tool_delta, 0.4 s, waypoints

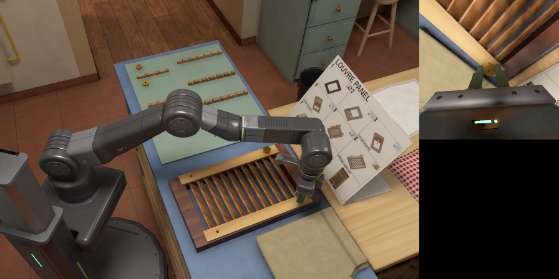R 288 1044 657, 0 100 1, 29 -1 96, 25. Base. Camera 2001, 0 76 65, 100 0 0

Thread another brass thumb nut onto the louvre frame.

R500500516500500500475 B500500500
